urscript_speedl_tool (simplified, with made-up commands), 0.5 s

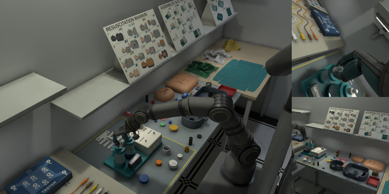R -118 836 873, 1 100 0, -96 1 27, 10, tips 13 27 104, 20 50 105, 5 48 105. Base. Camera 1018, 0 55 84, 100 0 0

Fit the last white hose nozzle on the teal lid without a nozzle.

speedl(in_tool([-0.021, 0.022, 0.021, 0.00, 0.00, 0.00]), a=5)
rq_move(255)
set_thumb([0.000, 0.000, 0.000])
set_index([0.000, 0.000, 0.000])
set_middle([0.000, 0.000, 0.000])
set_base([0.000, 0.000, 0.000])
